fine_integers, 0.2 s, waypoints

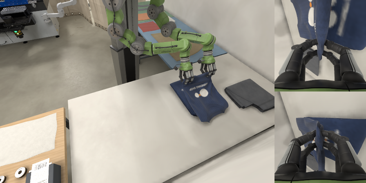R 543 21 154, 49 -19 -85, -79 32 -53, 3, tips 19 -11 145, 18 8 143, -18 11 144, -18 -9 144. L 617 200 155, 49 -20 -85, -79 32 -53, 4, tips 18 11 145, 18 -9 144, -18 -11 145, -18 9 144. Base. Camera 744 -664 817, -46 43 -78, 69 72 -1
54319,2128,15426,-15372,22852,-6474,305,1945,-1102,14518,1842,803,14345,-1842,1134,14446,-1842,-860,14444,61672,19991,15481,-15439,22853,-6522,446,1779,1141,14497,1842,-905,14376,-1842,-1104,14482,-1842,872,14371,0,0,0

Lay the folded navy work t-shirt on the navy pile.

52892,2808,13926,-15404,22787,-6624,46,1856,1468,13013,1842,-2355,12369,-1842,-2205,12395,-1842,2479,12240,60245,20671,13981,-15403,22781,-6739,0,1886,-1382,13062,1842,2292,12339,-1842,2286,12333,-1842,-2350,12327,-2,0,3
